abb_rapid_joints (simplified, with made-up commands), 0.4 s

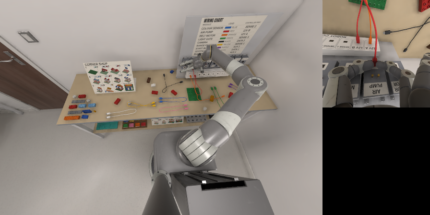R joints 58 82 77 74 -92 63 -100, 798 -204 191, 41 16 -90, -12 99 12, 5, tips 0 -19 158, 30 124 158, 0 9 161, -30 126 156. Torso joints 854. Base. Head -4 62. Camera 3 151 924, 47 -3 -88, -7 -100 0
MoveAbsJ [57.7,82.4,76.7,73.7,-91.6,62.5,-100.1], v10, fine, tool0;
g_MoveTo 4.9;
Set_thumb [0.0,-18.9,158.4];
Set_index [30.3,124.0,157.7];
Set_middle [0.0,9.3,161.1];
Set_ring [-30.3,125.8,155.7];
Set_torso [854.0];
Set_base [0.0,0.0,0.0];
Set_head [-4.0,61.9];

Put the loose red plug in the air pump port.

MoveAbsJ [57.2,82.6,76.7,73.0,-91.4,62.4,-100.7], v10, fine, tool0;
g_MoveTo 0.0;
Set_thumb [0.0,-4.7,150.2];
Set_index [30.3,126.5,155.8];
Set_middle [0.0,-12.2,146.2];
Set_ring [-30.3,125.1,156.2];
Set_base [-0.1,0.0,0.0];
Set_head [-3.9,61.9];
